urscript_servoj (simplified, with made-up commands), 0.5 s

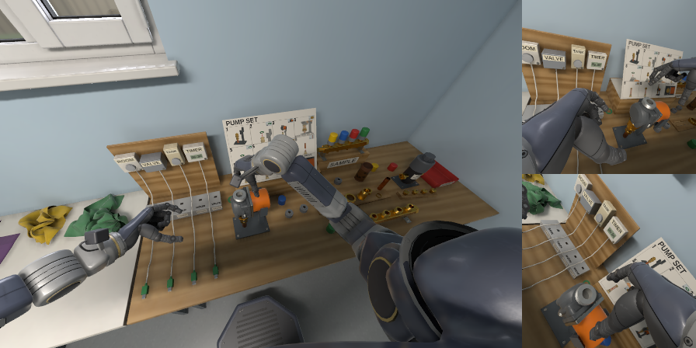R joints 28 45 -56 112 32 -94 22, 471 -61 325, 2 1 -100, 90 45 2, 91, tips 15 -7 125, 23 97 127, 6 102 125, -10 40 66, -22 39 60. L joints 86 95 -127 124 45 4 89, 386 158 314, 3 -77 -63, -100 -3 -1, 50, tips 15 0 124, 15 -87 122, 6 -44 74, -10 -40 66, -21 -39 59. Torso joints 780. Base. Head -14 49. Camera 108 -18 788, 64 -16 -75, -25 -97 0
right: servoj([0.4883, 0.7826, -0.9786, 1.9563, 0.5593, -1.6382, 0.3764])
right: rq_move(13)
right: set_thumb([0.015, -0.007, 0.125])
right: set_index([0.023, 0.097, 0.127])
right: set_middle([0.006, 0.102, 0.125])
right: set_ring([-0.010, 0.040, 0.066])
right: set_little([-0.022, 0.039, 0.060])
left: servoj([1.4945, 1.6638, -2.2085, 2.1658, 0.7851, 0.0620, 1.5605])
left: rq_move(121)
left: set_thumb([0.015, 0.000, 0.124])
left: set_index([0.015, -0.087, 0.122])
left: set_middle([0.006, -0.044, 0.074])
left: set_ring([-0.010, -0.040, 0.066])
left: set_little([-0.021, -0.039, 0.059])
set_torso([0.780])
set_base([0.000, 0.000, 0.0000])
set_head([-0.2505, 0.8513])

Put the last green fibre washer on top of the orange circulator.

right: servoj([0.6503, 0.7903, -0.8893, 1.9796, 0.8779, -1.6210, 0.0097])
right: rq_move(19)
right: set_thumb([0.015, -0.005, 0.125])
right: set_index([0.023, 0.102, 0.126])
right: set_middle([0.006, 0.100, 0.125])
right: set_little([-0.021, 0.040, 0.059])
left: servoj([1.0987, 1.6997, -2.0849, 1.9976, 0.8229, -0.2737, 1.5544])
left: rq_move(185)
left: set_thumb([0.016, -0.018, 0.115])
left: set_index([0.016, -0.071, 0.106])
left: set_middle([0.006, -0.044, 0.072])
left: set_ring([-0.010, -0.041, 0.064])
left: set_little([-0.021, -0.040, 0.057])
set_base([0.000, 0.000, 0.0002])
